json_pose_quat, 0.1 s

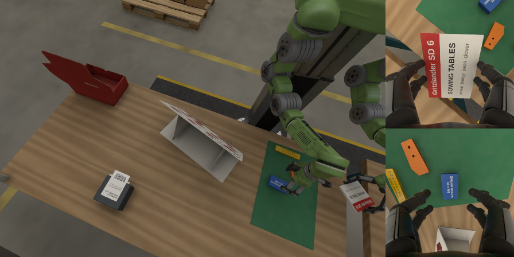R 490 -71 915, 0 0 -100, 96 -28 0, 73, tips 18 -44 147, 18 45 147, -18 44 146, -18 -44 147. L 498 208 937, 23 -26 -94, -88 -46 -9, 100, tips 18 60 147, 18 -56 146, -18 -56 147, -18 60 147. Base. Camera 741 -490 1716, -45 -5 -89, -20 98 4
{"right": {"position": [0.490, -0.071, 0.915], "rotation": [0.002, 0.801, 0.598, -0.002], "gripper": 0.073, "thumb": [0.018, -0.044, 0.147], "index": [0.018, 0.045, 0.147], "middle": [-0.018, 0.044, 0.146], "ring": [-0.018, -0.044, 0.147]}, "left": {"position": [0.498, 0.208, 0.937], "rotation": [0.052, 0.838, -0.516, 0.169], "gripper": 0.100, "thumb": [0.018, 0.060, 0.147], "index": [0.018, -0.056, 0.146], "middle": [-0.018, -0.056, 0.147], "ring": [-0.018, 0.060, 0.147]}, "base": [0.000, 0.000, 0.000]}

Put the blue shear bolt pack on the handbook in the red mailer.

{"right": {"position": [0.489, -0.070, 0.865], "rotation": [0.001, 0.798, 0.602, -0.002], "index": [0.018, 0.044, 0.147], "middle": [-0.018, 0.045, 0.146]}, "left": {"position": [0.498, 0.208, 0.936], "gripper": 0.085, "thumb": [0.018, 0.050, 0.148], "index": [0.018, -0.039, 0.147], "middle": [-0.018, -0.039, 0.147], "ring": [-0.018, 0.043, 0.147]}}
